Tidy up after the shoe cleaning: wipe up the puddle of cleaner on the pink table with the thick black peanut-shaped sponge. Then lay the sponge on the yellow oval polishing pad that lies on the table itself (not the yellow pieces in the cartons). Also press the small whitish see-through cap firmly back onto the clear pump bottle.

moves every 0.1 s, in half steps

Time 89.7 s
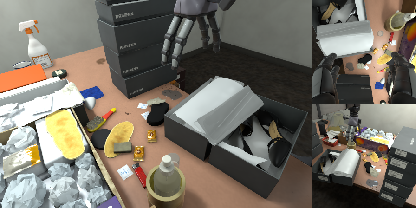C538 R519547361500600500421500439126t518426647i518574647m482574647r482426647e542486370

hold
R494500506500506500500t500506500i500494500m500494500r500506500
R486500519500516500500t500512500i500489500m500489500r500511500
R478500529500526500500t500511500i500489500m500489500r500511500
R475500532500530500500t500509499i500490499m500490499r500510499
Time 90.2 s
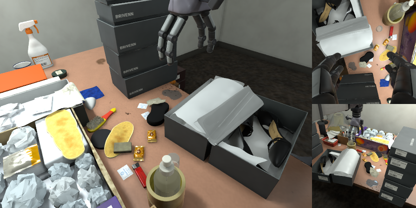C538 R515547365500600500413500451108t518438647i518562647m482562647r482438647e540486373

R475500534500532500500t500506500i500489500m500489500r500511500
R472500535500534500500t500505500i500489500m500489500r500511500
R472500535500532500500t500505500i500488500m500488500r500512500
R472500535500532500500t500507500i500496500m500496500r500504500
R475500534500532500500t500508500i500496500m500496500r500504500
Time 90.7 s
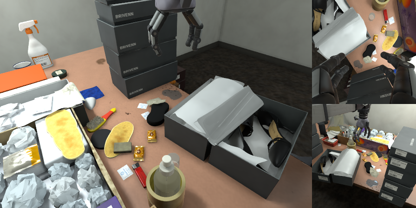C538 R508547375500600500402500480084t518448647i518548647m482548647r482452647e532486381

R474500536500532500500t500508500i500497500m500497500r500503500
R474500536502532501500t500504500i500486499m500486499r500514499
R472500535502532501500t500498500i500498500m500498500r500502500
R472500535500532500500t500499500i500499500m500499500r500501500
R472500535500534500500t500502500i500505500m500505500r500495500
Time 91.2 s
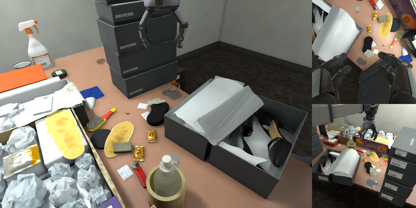C538 R500547385500600500401500511074t518452647i518542647m482542647r482458647e525486390

R475500532500530500500
R479500527500524500500
R486500519500516500500
hold
hold
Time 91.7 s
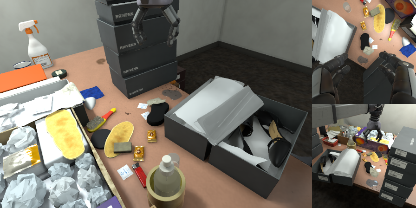C538 R497547390501600500404501527074t518455647i518545646m482545646r482455646e521486395

hold
R500502500
R500510500e503510499
R500522500e503522499
R500534500e503534499
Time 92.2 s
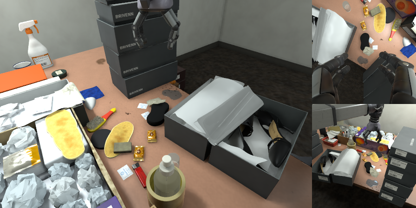C538 R497550390500600500404500527074t518455647i518545646m482545646r482455646e521488395

R500542500e503540499
R500550500e503542499
R500558500e502544501
R500558500e502544501
R500556500e502542501
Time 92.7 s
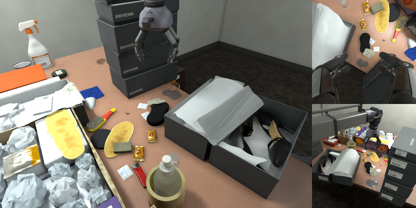C538 R497563390500600500404500527074t518455647i518545646m482545646r482455646e521500395

R500558500e503544499
R500556500e503542499
R500556500e503544499
R500556500e502542501
R500558500e502542501
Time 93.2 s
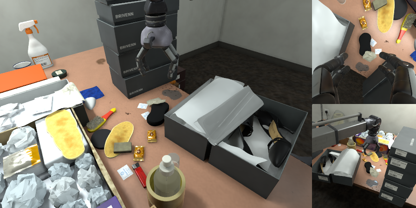C538 R497575390500600500404500527074t518455647i518545646m482545646r482455646e521513395

R500556500e502542501
R500558500e503544499
R500558500e503542499
R500556500e503542499
R500556500e502542501
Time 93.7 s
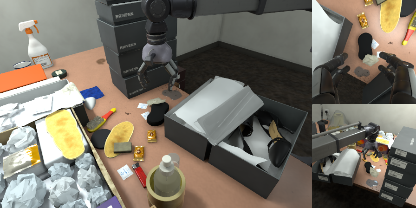C538 R497588390500600500404500527074t518455647i518545646m482545646r482455646e521525395

R500556500e502542501
R500554500e502542501
R500550500e502542501
R500540500e503540499
R500526500e503526499
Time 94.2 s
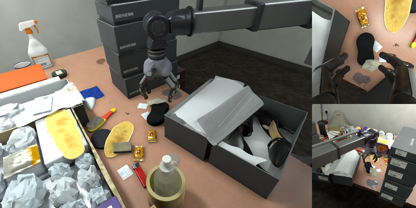C538 R497599390500600500404500527074t518455647i518545646m482545646r482455646e521537395

R500510500
hold
hold
hold
R500502500
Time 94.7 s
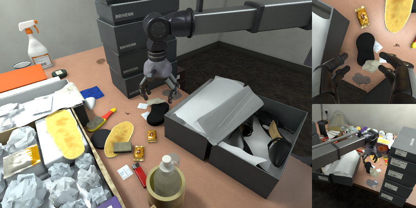C538 R497600390500600500404500527074t518455647i518545646m482545646r482455646e521538395

R500508500e503508499
R500522500e503522499
R500538500e503536499
R500550500e502544501
R500558500e502546501
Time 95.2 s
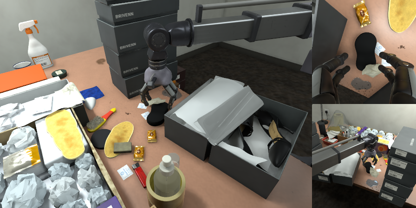C538 R497608390500600500404500527074t518455647i518545646m482545646r482455646e521545395

R500558500e502544501
R500558500e502544501
R500554500e502542501
R500544500e503542499
R500528500e503528499
